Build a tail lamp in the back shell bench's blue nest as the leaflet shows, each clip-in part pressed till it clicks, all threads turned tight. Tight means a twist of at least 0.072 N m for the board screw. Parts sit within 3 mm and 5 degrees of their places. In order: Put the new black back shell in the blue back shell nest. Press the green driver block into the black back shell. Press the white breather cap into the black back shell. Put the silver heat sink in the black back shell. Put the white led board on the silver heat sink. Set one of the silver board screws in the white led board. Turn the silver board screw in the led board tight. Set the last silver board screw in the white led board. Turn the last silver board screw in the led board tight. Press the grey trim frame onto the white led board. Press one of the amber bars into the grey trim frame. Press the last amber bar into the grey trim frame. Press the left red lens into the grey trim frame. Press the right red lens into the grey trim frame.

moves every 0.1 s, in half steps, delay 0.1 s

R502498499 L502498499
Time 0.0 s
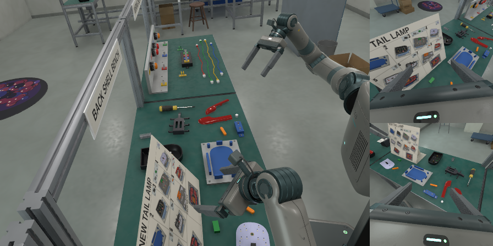C537 R566646527438566458456515588128e662665572 L505658374451567555561481577128e557665273

R502494499 L502494499
R502486499e500486500 L502486499e498488501
R503472498e500474500 L502474499e500476500
R503458498e500460500 L503458498e500460500
R503446498e501444502 L503446498e497452502
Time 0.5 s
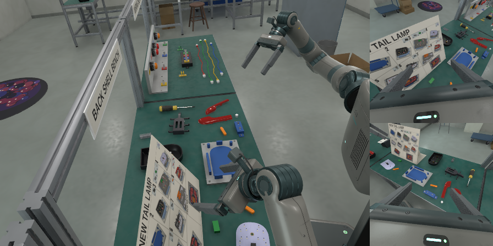C537 R566643527438566458456515588128e662662572 L504655374451567555561481577128e557662273

R502438499e502434503 L503438498e493446505
R502440499e502438503 L502440499e493448505
R502448499e501448502 L502448499e497454502
R503454498e500456500 L502454499e498458501
R503456498e500458500 L502458499e501460502
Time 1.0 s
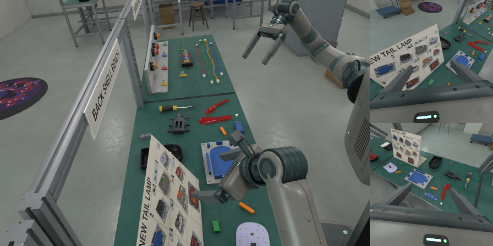C537 R566631527438566458456515588128e662650572 L505642374451567555561481577128e556651273

R503454498e500454500 L502454499e500456500
R502454499e500454500 L502454499e500456500
R502452499e500450500 L503450498e498454501
R502450499e500450500 L503450498e498454501
R503450498e500450500 L502450499e498454501
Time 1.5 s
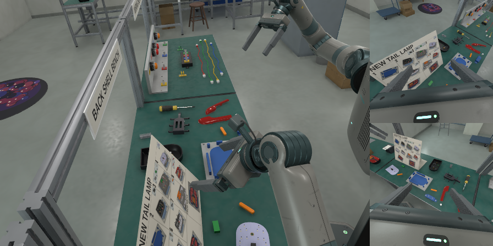C537 R566621527438566458456515588128e662640572 L505632374451567555561481577128e556641273

R503452498e500452500 L502452499e500454500
R503452498e500452500 L502452499e500456500
R502452499e500452500 L502452499e500454500
R502450499e500450500 L502452499e498454501
R502456499e500456500 L503456498e500456500
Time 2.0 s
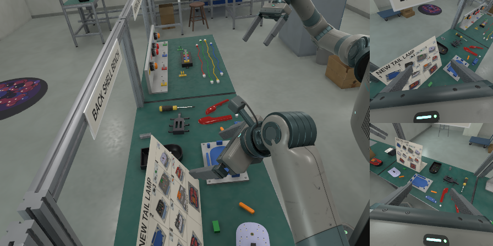C537 R566610527438566458456515588128e662629572 L505621374451567555561481577128e556630273

R503466498e499468498 L503466498e504464499
R503480498e498482497 Le504478499
hold
L502498499
hold
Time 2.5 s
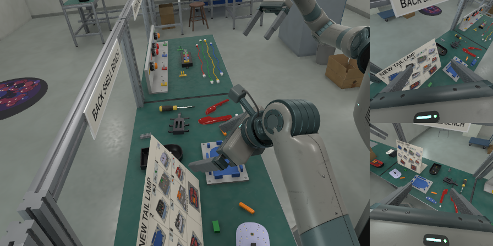C537 R566605527438566458456515588128e662623572 L505617374451567555561481577128e557623273

hold
hold
hold
B502496502
B506487507
B511476512
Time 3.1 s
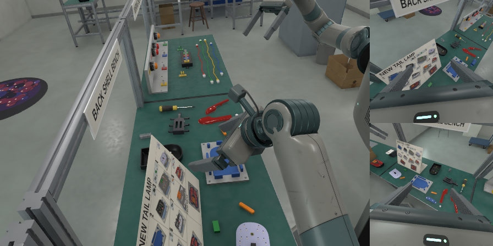C537 R566605527438566458456515588128e661623572 L505616374451567555560481577128e557623273

B515467517
B519458521
B523451524
B525446527
B527444530
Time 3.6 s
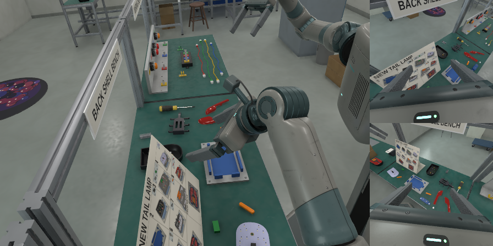C537 R552605542441566454450515585128e645623593 L502616385447567552555481581128e561623288

B528443530
B527443529
B526445528
B524450526
B520457523
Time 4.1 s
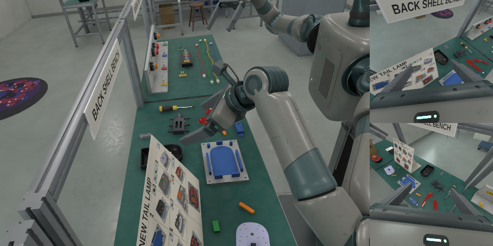C537 R528605563447566447440515579128e615623624 L496616401441567545545481587128e566623311

B516464519
B512473514
B508483509
hold
hold
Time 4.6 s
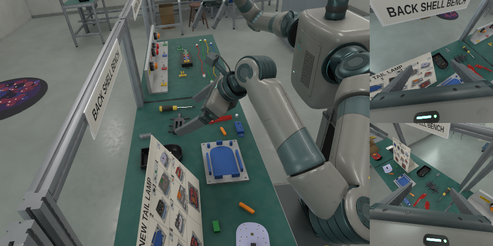C537 R514605574451566444435515575128e596623640 L492616410439567541540481590128e568623324

hold
hold
hold
hold
hold
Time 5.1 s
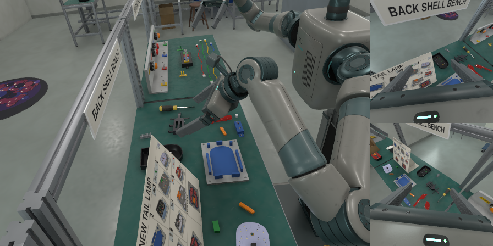C537 R514605573450566444435515575128e596623640 L492616409439567542540481590128e568623324

hold
hold
hold
hold
hold
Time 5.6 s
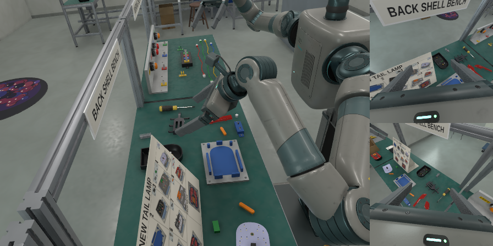C537 R514605573450566444435515575128e596623640 L492616410439567542540481590128e568623324

hold
R502500499
R499502498499502498500
R493508497496502498500e492508496
R488512496494504495500e489514495
R482520495493506493500e485520493
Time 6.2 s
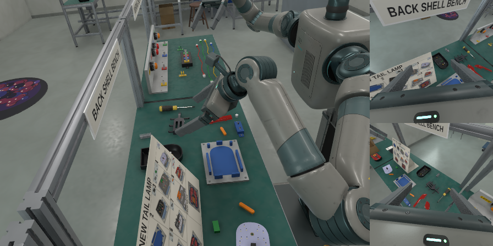C537 R513606573451566443436517575128e595624640 L492616410439567542540481590128e568623324

R477526494490508490500e481522491
R471532491488508489500e476528487
R465536485486508488500e471534483
R459544480487510485500e465536481
R454550473486510483500e460538477
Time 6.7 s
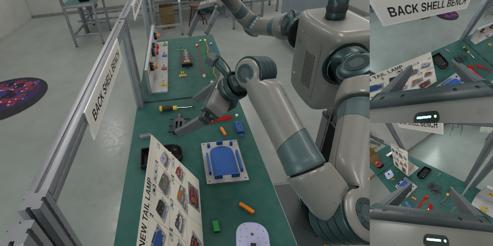C537 R506613571453565440443529577128e591630637 L492616410439567541540481590128e568623324

R450556467485512482500e453542472
R447560459485512479500e448542468
R446562447486510476500e440542464
R444566437486510476500e438540460
R441570426488508476500e431540453
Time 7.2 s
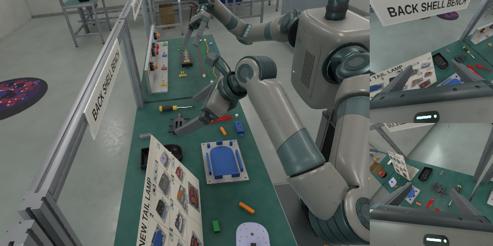C537 R494626563459565436455547576128e580639631 L492616410439567541540481590128e568623324

R441572416490508475500e424536448
R443572405494506475500e418530443
R445572394497506475500e418526438
R450570384500506476500e414520433
R455568377503506476500e413516429
